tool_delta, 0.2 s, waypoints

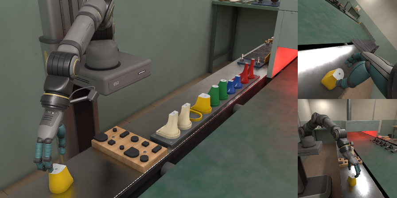R -217 432 573, 1 100 0, -27 0 -96, 51, tips 13 8 105, 20 71 105, 5 71 106. Base. Camera 1277, 0 44 90, 100 0 0

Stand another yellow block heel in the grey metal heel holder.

R500500503500499501501t500500500i500500500m500500500 B500500500
